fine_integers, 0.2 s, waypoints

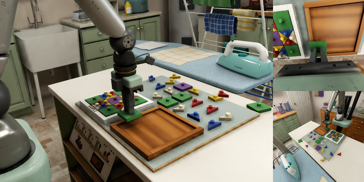R 418 -22 83, 1 1 -100, 0 -100 -1, 12. Base. Camera 35 -685 473, 49 78 -40, 83 -56 -7
41821,-2203,8262,-31359,-25,-97,1202,0,0,0

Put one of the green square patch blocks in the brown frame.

40746,-3323,7849,-31383,-9,-34,46,-9,-23,0
